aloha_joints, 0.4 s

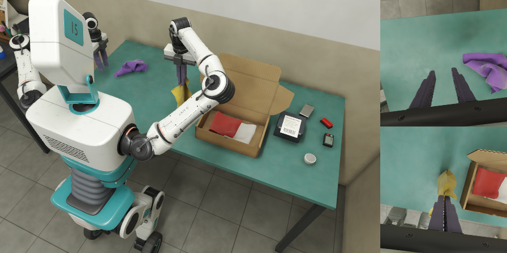R joints 137 38 -113 94 -54 96 -133, 430 -195 249, 0 0 -100, 7 -100 0, 3. L joints 109 51 -99 90 102 -96 -47, 494 295 128, 0 0 -100, 100 7 0, 39. Torso joints 258. Base. Camera -360 -579 1018, 58 25 -77, 40 -91 1
[1.911, 0.883, -1.727, 1.571, 1.786, -1.679, -0.814, 0.30, 2.394, 0.657, -1.972, 1.646, -0.935, 1.672, -2.322, 0.02, 0.258, 0.000, 0.000, 0.000]

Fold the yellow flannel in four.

[1.911, 0.884, -1.727, 1.571, 1.786, -1.679, -0.814, 0.30, 2.362, 0.616, -1.959, 1.685, -0.939, 1.614, -2.258, 0.00, 0.258, 0.000, 0.000, 0.000]
